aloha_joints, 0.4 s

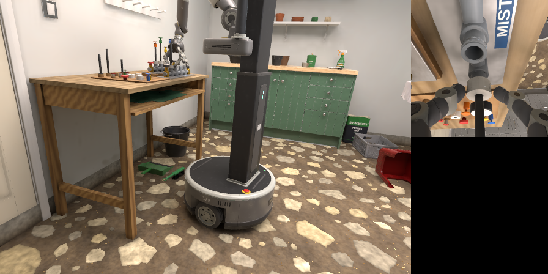R joints -16 39 -36 119 37 74 95, 485 19 928, -9 50 -86, -99 -9 5, 42, tips 0 -34 176, 30 110 168, 0 32 178, -30 113 166. Torso joints 803. Base. Camera -606 1357 999, 49 -81 -32, -85 -52 5
[-0.282, 0.674, -0.633, 2.074, 0.641, 1.288, 1.658, 0.27, 0.000, -0.034, 0.176, 0.030, 0.110, 0.168, 0.000, 0.032, 0.178, -0.030, 0.113, 0.166, 0.803, 0.000, 0.000, 0.000]

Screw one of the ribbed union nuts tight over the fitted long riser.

[-0.265, 0.757, -0.498, 1.824, 0.200, 1.447, 1.355, 0.27, 0.000, -0.033, 0.176, 0.030, 0.123, 0.158, 0.000, 0.032, 0.178, -0.030, 0.124, 0.158, 0.803, 0.000, 0.000, 0.000]
